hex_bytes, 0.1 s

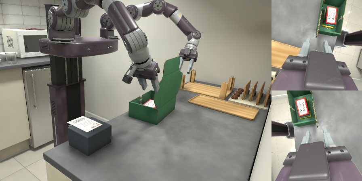R 71 236 771, 31 82 48, 85 -2 -52, 43. L 283 238 1121, -29 82 -49, -86 0 51, 45. Base. Camera 443, 2 31 95, 100 -5 0

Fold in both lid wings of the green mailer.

80180084080080080089E80280083980080080084A800800800
